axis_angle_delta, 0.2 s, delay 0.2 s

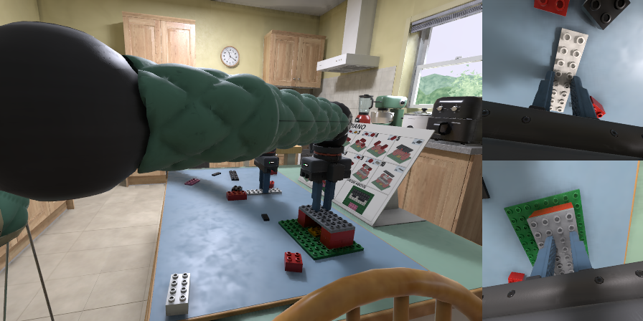R 902 211 76, 0 0 -100, 91 42 0, 22. L 754 443 30, 0 0 -100, -37 93 0, 25. Camera 761 -355 309, -11 97 -22, 99 12 3

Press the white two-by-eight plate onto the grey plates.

right position: 0.1 0.1 0.7; rotation: -0.32 0.95 -0.02 0.4
left position: 0.3 0.1 -0.3; rotation: -0.27 0.96 0.06 0.2; gripper: 0.0
